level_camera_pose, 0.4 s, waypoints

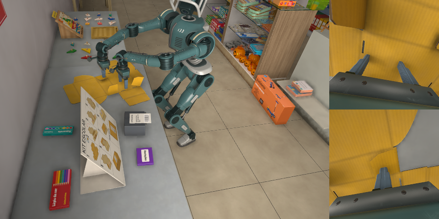R -360 946 1425, -3 100 -2, -52 0 85, 0. L -218 957 1357, -1 100 -1, -54 0 84, 79. Base. Camera 972, 4 65 76, 100 -7 0
R410737606497600498448500585000 L446739589499600499446500584079 B500500500

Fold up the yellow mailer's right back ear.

R407728611497600498448500586042 L446744589499600500447500585080
